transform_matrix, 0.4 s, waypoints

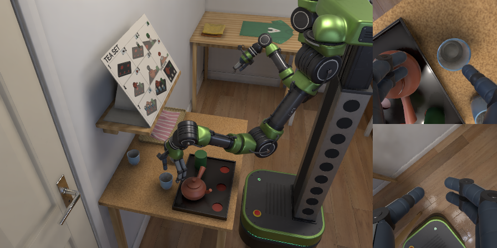R 383 -359 151, 41 -29 -87, -57 -82 0, 28, tips 0 -23 146, 12 22 146, -12 22 147. L 564 464 102, 3 20 -98, 81 -58 -9, 76, tips 0 47 145, 12 -46 147, -12 -46 147. Base. Camera 314 1288 1070, 17 -75 -64, -98 -22 0
right matrix: 0.709 -0.575 0.409 0.383 -0.497 -0.818 -0.289 -0.359 0.501 0.002 -0.866 0.151; gripper: 0.028; thumb: 0.000 -0.023 0.146; index: 0.012 0.022 0.146; middle: -0.012 0.022 0.147
left matrix: 0.590 0.807 0.029 0.564 0.788 -0.583 0.200 0.464 0.179 -0.095 -0.979 0.102; gripper: 0.076; thumb: 0.000 0.047 0.145; index: 0.012 -0.046 0.147; middle: -0.012 -0.046 0.147
base: 0.000 0.000 0.000

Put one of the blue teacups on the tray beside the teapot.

right matrix: 0.709 -0.575 0.408 0.383 -0.497 -0.818 -0.289 -0.359 0.500 0.002 -0.866 0.151; thumb: 0.000 -0.024 0.146; index: 0.012 0.022 0.147; middle: -0.012 0.023 0.147
left matrix: 0.348 0.937 0.001 0.598 0.937 -0.348 -0.003 0.459 -0.002 0.002 -1.000 0.086; thumb: 0.000 0.047 0.146; middle: -0.012 -0.046 0.146
